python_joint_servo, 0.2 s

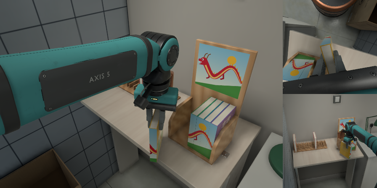R joints 50 -10 110 1 82 -25, 375 -364 962, -2 3 -100, 42 91 2, 22. Base. Camera -32 -271 1350, 82 -11 -55, -18 -98 -6
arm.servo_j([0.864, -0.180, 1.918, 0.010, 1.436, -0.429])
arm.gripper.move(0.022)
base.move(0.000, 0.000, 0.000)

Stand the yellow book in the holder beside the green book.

arm.servo_j([0.919, -0.162, 1.928, -0.001, 1.424, -0.037])
arm.gripper.move(0.000)
